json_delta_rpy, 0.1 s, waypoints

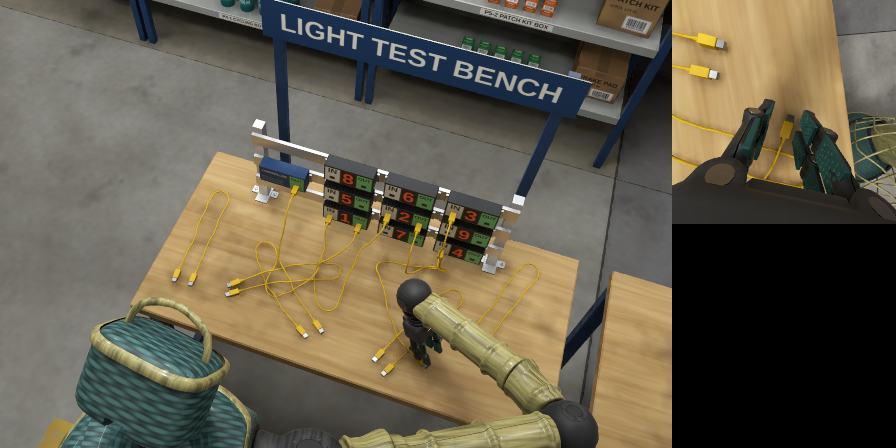R 532 -481 889, -20 -28 -94, -80 59 -1, 36. Base. Camera -191 -264 2591, 54 4 -84, 11 -99 3

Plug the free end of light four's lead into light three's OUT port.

{"arm": {"position": {"x": -1.0, "y": -1.5, "z": -1.4}, "rotation": {"roll": 0.1, "pitch": -0.3, "yaw": -1.3}}}
